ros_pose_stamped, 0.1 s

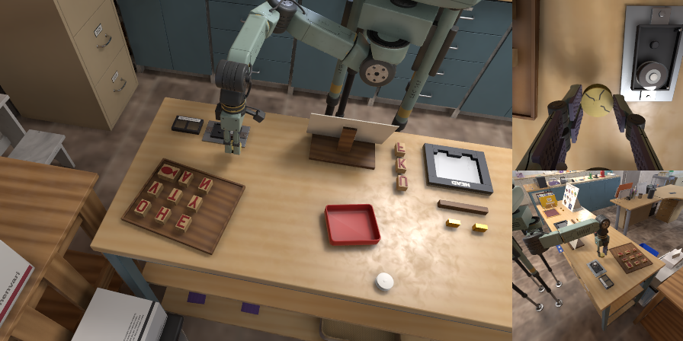R 677 -275 65, -1 -1 -100, -95 -30 1, 38. Base. Camera 1273 101 873, -53 -27 -80, -48 88 2
pose: {position: {x: 0.6770, y: -0.2746, z: 0.0648}, orientation: {x: 0.806, y: -0.591, z: 0.000, w: 0.005}}
gripper: {position: 0.0381}
base: {forward: 0.0000, left: 0.0000, turn_left: 0.000}

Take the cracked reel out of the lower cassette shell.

pose: {position: {x: 0.6890, y: -0.2536, z: 0.0371}, orientation: {x: 0.806, y: -0.591, z: 0.002, w: 0.002}}
gripper: {position: 0.0005}
base: {forward: 0.0000, left: -0.0002, turn_left: 0.000}
